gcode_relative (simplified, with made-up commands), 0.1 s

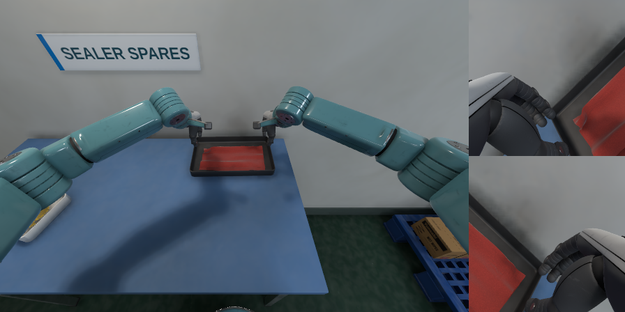R 641 -116 938, 5 0 -100, 100 7 5, 35, tips 15 22 124, 21 71 125, 4 72 125. L 637 133 938, 5 0 -100, -100 3 -5, 34, tips 15 -22 124, 21 -72 126, 4 -71 126. Base. Head 0 46. Camera 156 0 1346, 70 0 -72, 0 -100 0

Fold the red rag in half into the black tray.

M2
